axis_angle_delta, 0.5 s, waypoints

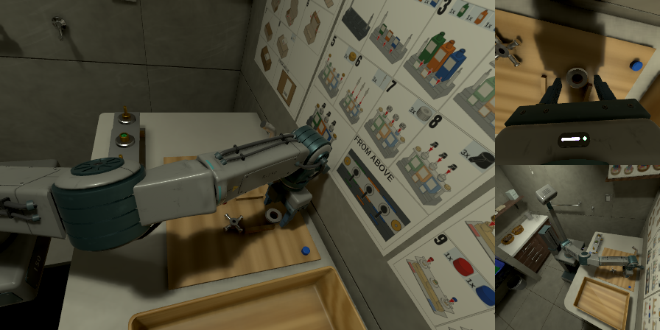R 718 -83 919, -1 -1 -100, 26 -97 0, 63. Base. Camera 447 -379 1432, 33 63 -70, 94 -28 19

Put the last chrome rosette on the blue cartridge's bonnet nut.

position: 0.0 0.0 -1.7; rotation: 0.14 -0.99 0.00 0.5
base: 0.0 0.0 0.0
